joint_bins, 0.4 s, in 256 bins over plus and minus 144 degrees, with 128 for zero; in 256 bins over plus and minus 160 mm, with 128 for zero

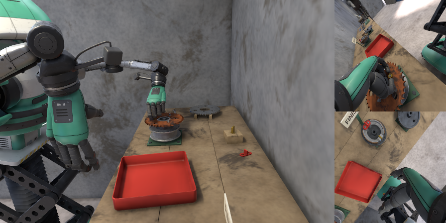R joints 89 77 -54 101 -77 110 -62, 451 -336 1046, 1 74 -67, -1 -67 -74, 96, tips 15 -12 123, 21 106 124, 4 106 125, -13 107 122, -28 104 102. L joints 103 51 -95 93 124 -67 -63, 505 131 909, 0 0 -100, 12 99 0, 9, tips 18 -30 106, 18 -65 108, 7 -44 74, -10 -40 66, -21 -39 59. Torso joints 202. Base. Camera 654 -775 1249, -10 94 -32, 99 8 -7

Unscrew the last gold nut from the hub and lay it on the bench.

128 128 128 128 128 128 128 255 128 128 128 128 128 128 128 128 128 128 128 128 128 128 128 127 116 129 114 130 107 100 25 128 128 128 128 128 128 128 128 128 128 128 128 128 128 128 128 128 128 128
